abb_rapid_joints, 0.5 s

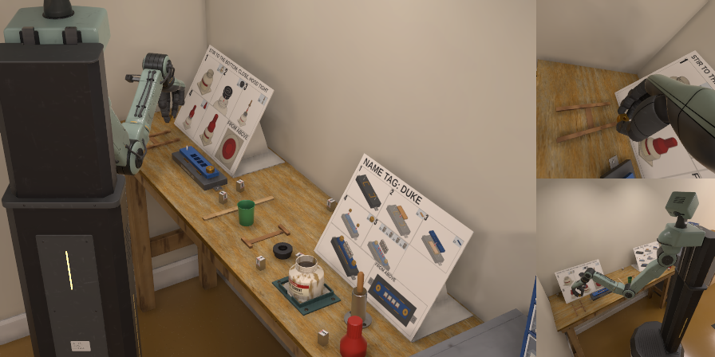R joints 13 29 92 0 -84 -1, 735 -133 108, 0 0 -100, 98 -21 0, 15, tips 19 38 148, 31 71 150, 8 73 149, -14 51 67. Torso joints 595. Base. Camera -1758 -461 1366, 86 0 -52, 0 -100 0
MoveAbsJ [13.2,29.3,91.6,0.4,-83.7,-0.9], vmax, fine, tool0;
g_MoveTo 14.5;
Set_thumb [19.0,38.3,148.3];
Set_index [30.9,71.2,149.8];
Set_middle [7.6,72.7,149.4];
Set_ring [-13.6,51.3,67.5];
Set_torso [595.2];
Set_base [0.0,0.0,0.0];

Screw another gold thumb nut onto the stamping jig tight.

MoveAbsJ [22.8,26.5,96.4,18.4,-90.2,-26.0], vmax, fine, tool0;
g_MoveTo 0.2;
Set_thumb [24.1,75.1,132.3];
Set_index [26.9,51.6,142.0];
Set_middle [6.9,54.5,140.4];
Set_ring [-13.6,50.5,68.0];
